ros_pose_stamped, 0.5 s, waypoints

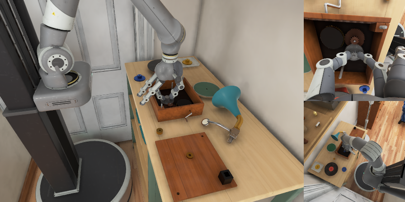R 494 -110 56, 0 0 -100, -100 -3 0, 16, tips 0 -22 176, 30 118 162, 0 18 178, -30 119 162. Base. Camera 282 -742 550, 17 77 -62, 98 -21 1
pose: {position: {x: 0.4938, y: -0.1096, z: 0.0558}, orientation: {x: 0.718, y: -0.696, z: 0.001, w: 0.000}}
gripper: {position: 0.0165}
thumb: {thumb_x: 0.0000, thumb_y: -0.0222, thumb_z: 0.1755}
index: {index_x: 0.0303, index_y: 0.1183, index_z: 0.1624}
middle: {middle_x: 0.0000, middle_y: 0.0176, middle_z: 0.1777}
ring: {ring_x: -0.0303, ring_y: 0.1188, ring_z: 0.1621}
base: {forward: 0.0000, left: 0.0000, turn_left: 0.000}

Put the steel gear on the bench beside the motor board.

pose: {position: {x: 0.4953, y: -0.1149, z: 0.1232}, orientation: {x: 0.718, y: -0.696, z: 0.001, w: 0.000}}
gripper: {position: 0.0019}
thumb: {thumb_x: 0.0000, thumb_y: -0.0134, thumb_z: 0.1725}
index: {index_x: 0.0303, index_y: 0.1035, index_z: 0.1725}
middle: {middle_x: 0.0000, middle_y: 0.0043, middle_z: 0.1725}
ring: {ring_x: -0.0303, ring_y: 0.1039, ring_z: 0.1722}
base: {forward: 0.0001, left: 0.0000, turn_left: 0.000}
